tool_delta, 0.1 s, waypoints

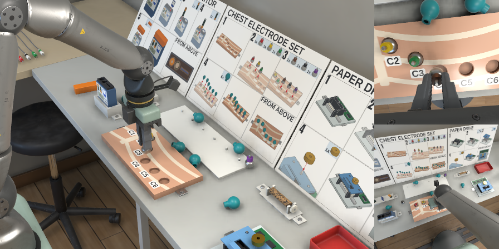R -120 800 1147, 2 100 2, 51 0 -86, 13. Camera 1707, -1 55 84, 100 2 0

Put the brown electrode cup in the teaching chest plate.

R495505511500497500487
